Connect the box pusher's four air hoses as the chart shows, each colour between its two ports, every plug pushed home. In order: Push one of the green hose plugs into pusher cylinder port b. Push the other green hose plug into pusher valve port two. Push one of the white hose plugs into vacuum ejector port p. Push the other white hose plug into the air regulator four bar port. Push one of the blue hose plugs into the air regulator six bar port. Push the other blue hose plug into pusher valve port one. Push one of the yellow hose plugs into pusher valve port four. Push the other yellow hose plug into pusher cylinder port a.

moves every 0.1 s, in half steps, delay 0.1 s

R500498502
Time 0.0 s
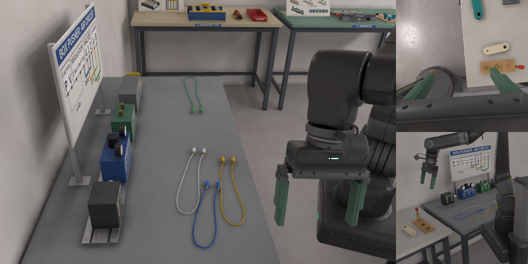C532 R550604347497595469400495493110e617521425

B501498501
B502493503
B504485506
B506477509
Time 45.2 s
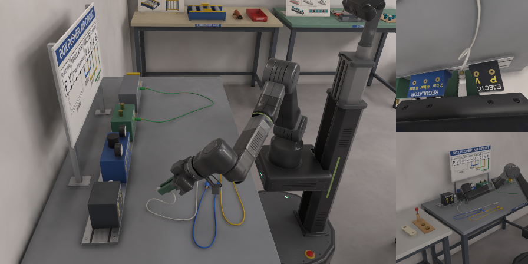C532 R476679446429569513482501402013e570607506

R447524441500470500500
R447522459500480502500
R451518476498488502500
R461510489
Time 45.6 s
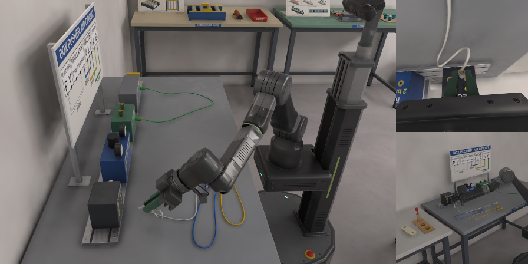C532 R464685433428569497505501400013e562616500

R472506496
R486500500
R498498502
hold
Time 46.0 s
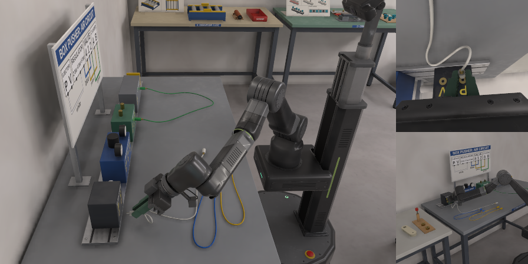C532 R458686432428569496506500400013e559619499

hold
R492496501
R484494502500498500500
R480496501
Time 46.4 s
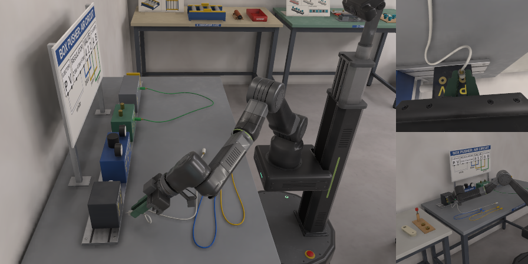C532 R457686432428569496506500400013e559619499

R482496502
R484496500
R484496500
R484498500
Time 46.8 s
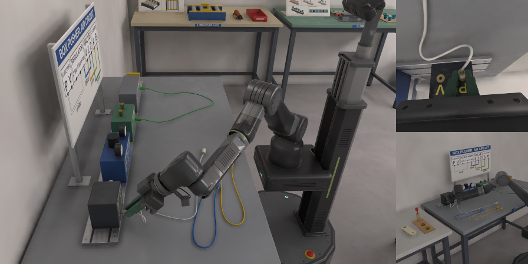C532 R453686431428569495507500400013e557622498

R482498500
R478498499
R476498499
hold
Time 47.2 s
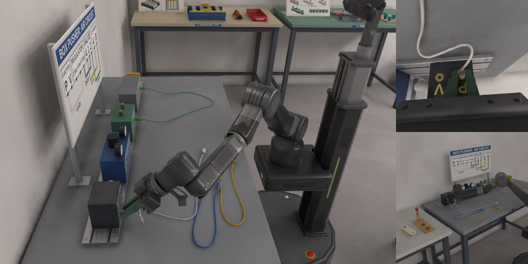C532 R451686431429570496507501400013e555624497

R484498500
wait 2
R494498499
R502498500
R504498502
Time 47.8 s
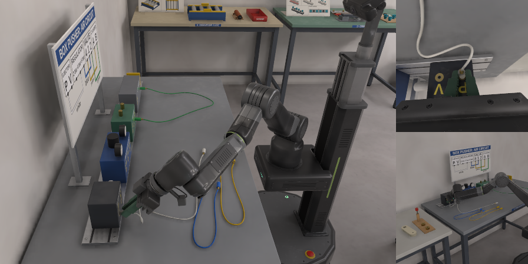C532 R451686431429570496507501400013e555624497

hold
hold
R502498502500502500516
hold
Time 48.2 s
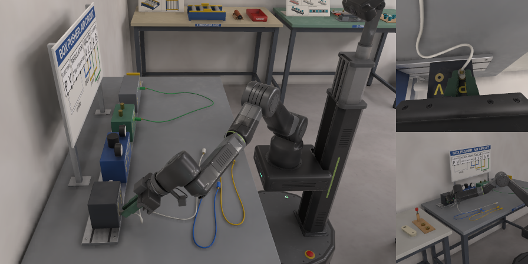C532 R451686431428569495507500400013e555623498

R502498502500500500500
hold
hold
hold
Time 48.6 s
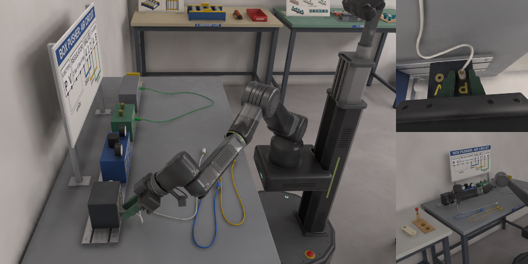C532 R451686431428569495507500400029e555623498

R504496502
R510486503
R520472505
R535458513500504500500
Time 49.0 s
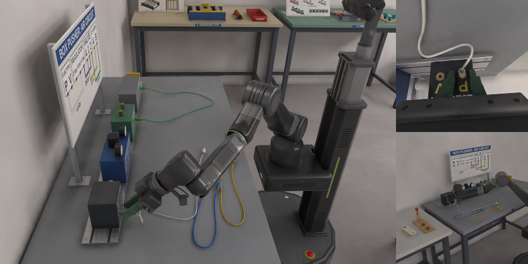C532 R452684432428569495507500400029e556622498

R545448524500510500500
R553444541500520500500
R557450556500528500500
R556462564500534500500
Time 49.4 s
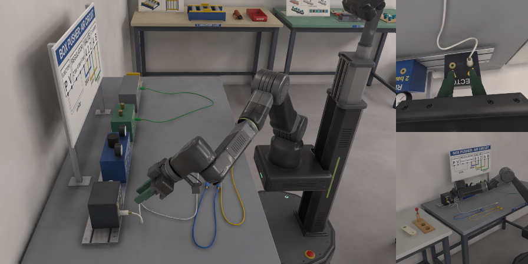C532 R463674438428569503496500400029e563614502

R550472567500536500500
R546480566500536498500
R542484568500538498500
R540490568500538498500
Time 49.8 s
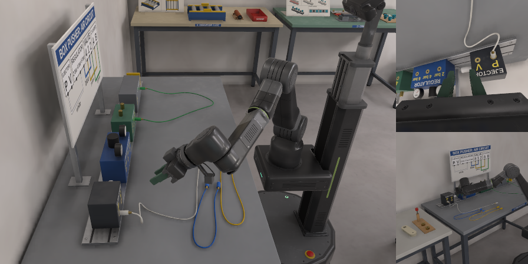C532 R473668452431570521470500405029e569606507

R538492565500538500500
R536494565500538500500
R536496565500538498500
R536500565500538498500
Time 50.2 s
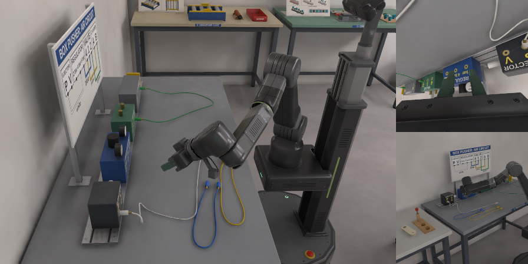C532 R481666466440570539445499417029e572603511

R536500563500538500500
R536500565500538498500
R534502563500538498500
R534504563500538500500
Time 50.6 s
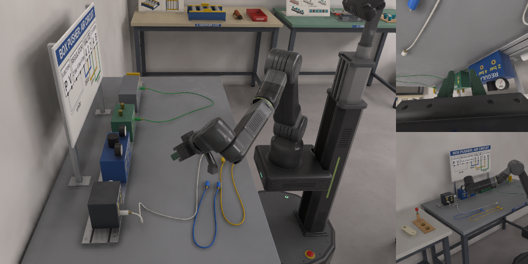C532 R489667479454570554424500435029e573600514

R536504563500538500500
R536504563498538498500
R536506563500536498500
R536508563500536500500
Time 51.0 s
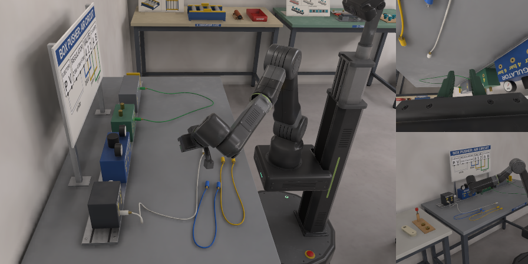C532 R497668493471571564409500459029e573598518

R536510563500538500500
R536514563500538500500
R536518563498536500500
R536520563498534500500
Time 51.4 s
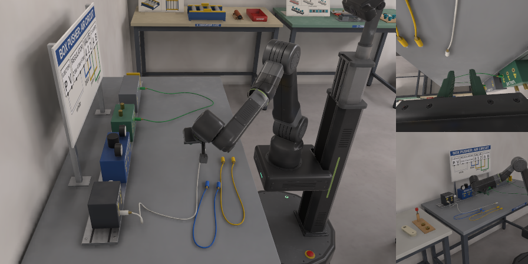C532 R505671506490571570401500486029e573596522

R533526561500530498500
R526530552500522498500
R517532540500516500500
R511526528500510500500
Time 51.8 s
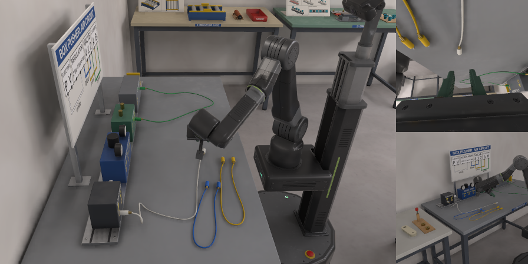C532 R511677518505571570400500506029e573594527

R506520517
R503510508
R501502504
hold
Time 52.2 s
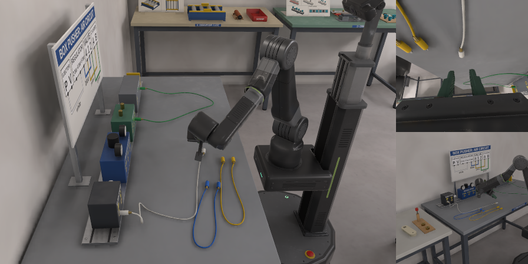C532 R512681521507571570400500509029e572594528

hold
R501504504
R501512508
R502524514
R502532518498502502500
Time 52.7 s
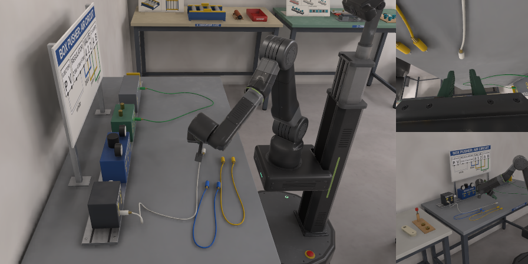C532 R512683522507571570400500509029e571594528

R502538518
R502540516
R500536512500500500500
R501530508
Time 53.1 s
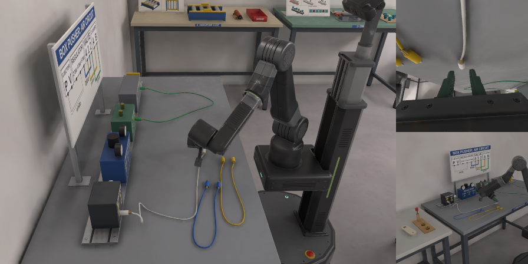C532 R512692526507571570401500510029e569595527

R501520504
R502512502
hold
hold
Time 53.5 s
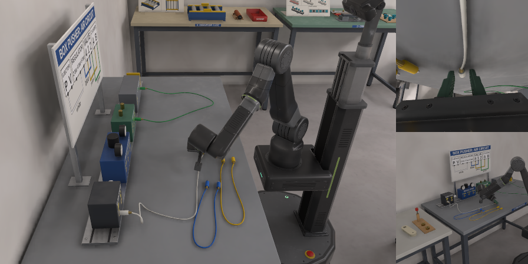C532 R512696526507571570401500510029e567597526

R502500502500500500471
hold
hold
hold
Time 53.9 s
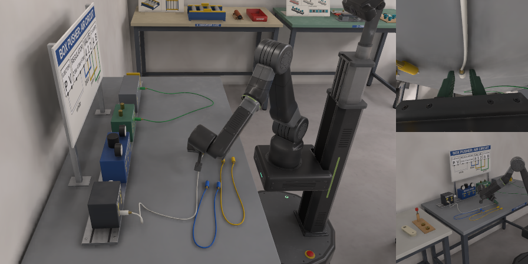C532 R512696526507571570401500510028e567597525

hold
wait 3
R500484502
R500468502500498500500
R496448499500494500500
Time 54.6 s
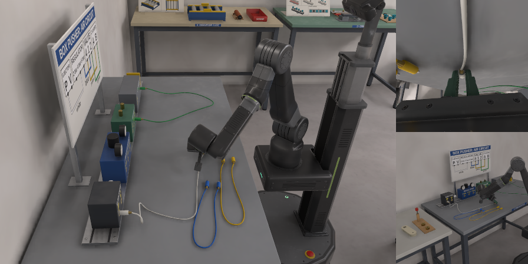C532 R512695526507571570401500510013e567596526

R491432495500488500500
R481432492500478500500
R475442489500468500500
R472458486500464500500
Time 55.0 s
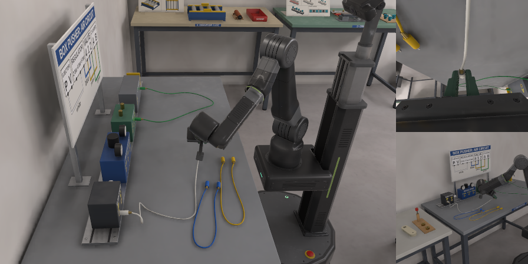C532 R510682525500571570400500500013e572593530

R470472484500464500500
R470480484500464500500
R472486484500462502500
R472490484500462502500
